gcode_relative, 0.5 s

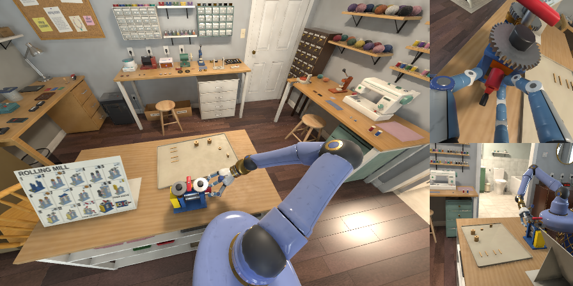R 375 106 96, -5 82 -57, 100 3 -4, 32, tips 0 -45 145, 12 7 146, -12 7 147. Base. Camera 20 137 785, 69 -12 -72, -17 -98 0

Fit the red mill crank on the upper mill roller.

G91 G1 X1.5 Y-0.2 Z1.3 A0.0 B0.0 C0.0 S28.5
M100 (thumb) 0.0 1.4 0.2
